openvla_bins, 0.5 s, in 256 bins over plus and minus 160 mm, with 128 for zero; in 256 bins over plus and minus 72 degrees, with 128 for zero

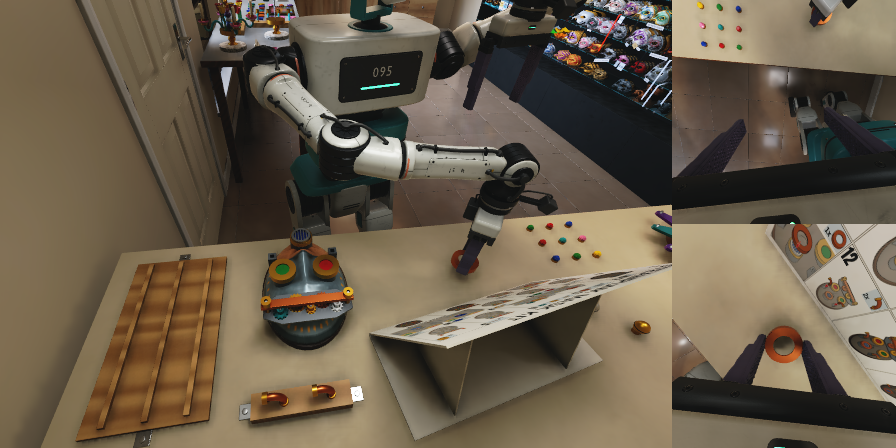R 304 81 734, -4 71 70, -48 60 -64, 59. L 366 -290 735, -4 71 70, -93 24 -29, 128. Base. Camera 610, 4 -71 -70

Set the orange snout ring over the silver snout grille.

55 100 105 129 125 124 106 128 128 128 128 128 128 255 128 128 128
